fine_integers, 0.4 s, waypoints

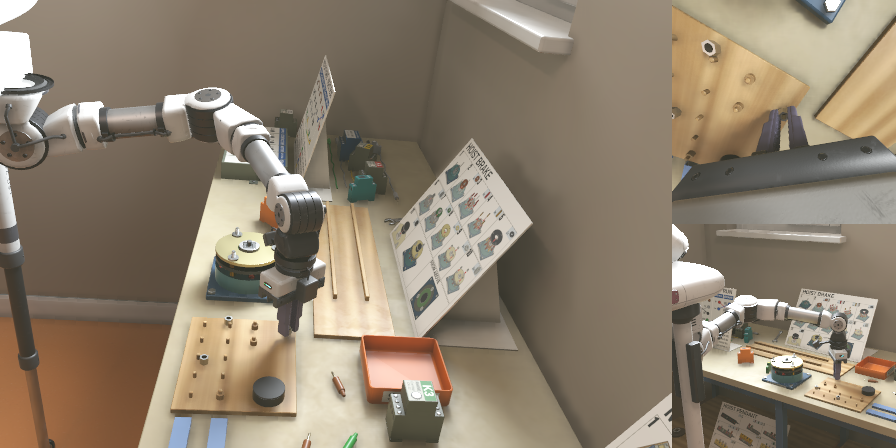R 760 -296 33, 0 0 -100, 75 66 0, 12. Base. Camera 692 -1167 684, 13 88 -45, 99 -9 11
76022,-29591,3266,-12993,-28563,-29,1191,0,0,0

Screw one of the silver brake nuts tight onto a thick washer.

74841,-26928,10666,-9466,-29970,38,747,1,6,-1
